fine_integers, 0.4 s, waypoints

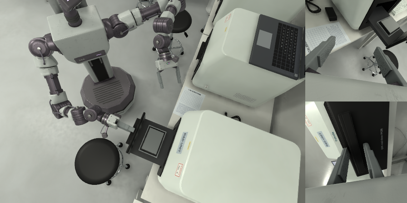R 649 84 893, 71 70 -12, -8 -9 -99, 34. L 486 363 926, 82 -8 -56, -1 -99 11, 98. Camera 820 73 1751, -31 18 -93, 39 92 4
64939,8371,89337,-15974,6635,-5915,3435,48643,36265,92626,26853,620,14133,9758

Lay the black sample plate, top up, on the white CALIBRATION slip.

64800,8160,89265,-16116,6599,-5893,4512,56640,29495,92542,26243,-3600,13025,9761
